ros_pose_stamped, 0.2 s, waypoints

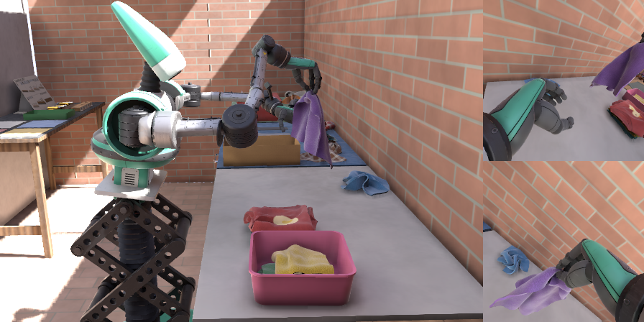R 585 46 403, 37 8 -93, 91 19 38, 0, tips 15 36 124, 22 49 125, 2 49 126, -13 47 121, -27 48 109. L 540 298 219, -8 -82 -57, -99 15 -7, 40, tips 15 -19 124, 21 -75 125, 4 -74 125, -13 -74 122, -28 -77 109. Base. Camera 348 -1544 600, 0 96 -27, 100 0 -2
right_pose: {position: {x: 0.5849, y: 0.0461, z: 0.4032}, orientation: {x: 0.618, y: 0.762, z: 0.149, w: 0.122}}
right_gripper: {position: 0.0000}
right_thumb: {thumb_x: 0.0146, thumb_y: 0.0356, thumb_z: 0.1244}
right_index: {index_x: 0.0219, index_y: 0.0491, index_z: 0.1253}
right_middle: {middle_x: 0.0016, middle_y: 0.0491, middle_z: 0.1262}
right_ring: {ring_x: -0.0127, ring_y: 0.0470, ring_z: 0.1213}
right_little: {little_x: -0.0274, little_y: 0.0485, little_z: 0.1094}
left_pose: {position: {x: 0.5402, y: 0.2977, z: 0.2188}, orientation: {x: 0.567, y: -0.681, z: 0.324, w: 0.331}}
left_gripper: {position: 0.0403}
left_thumb: {thumb_x: 0.0152, thumb_y: -0.0191, thumb_z: 0.1243}
left_index: {index_x: 0.0208, index_y: -0.0745, index_z: 0.1254}
left_middle: {middle_x: 0.0041, middle_y: -0.0743, middle_z: 0.1253}
left_ring: {ring_x: -0.0128, ring_y: -0.0744, ring_z: 0.1220}
left_little: {little_x: -0.0280, little_y: -0.0767, little_z: 0.1094}
base: {forward: 0.0000, left: 0.0000, turn_left: 0.000}

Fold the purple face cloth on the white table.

right_pose: {position: {x: 0.5848, y: 0.0461, z: 0.4033}, orientation: {x: 0.618, y: 0.762, z: 0.149, w: 0.122}}
right_thumb: {thumb_x: 0.0198, thumb_y: 0.0740, thumb_z: 0.1045}
right_index: {index_x: 0.0177, index_y: 0.0269, index_z: 0.1139}
right_middle: {middle_x: 0.0055, middle_y: 0.0375, middle_z: 0.1196}
right_ring: {ring_x: -0.0126, ring_y: 0.0476, ring_z: 0.1216}
right_little: {little_x: -0.0275, little_y: 0.0492, little_z: 0.1094}
left_pose: {position: {x: 0.5402, y: 0.2976, z: 0.2188}, orientation: {x: 0.568, y: -0.681, z: 0.324, w: 0.331}}
left_thumb: {thumb_x: 0.0154, thumb_y: -0.0188, thumb_z: 0.1243}
left_middle: {middle_x: 0.0041, middle_y: -0.0739, middle_z: 0.1253}
left_little: {little_x: -0.0279, little_y: -0.0769, little_z: 0.1094}
base: {forward: 0.0000, left: 0.0001, turn_left: 0.000}
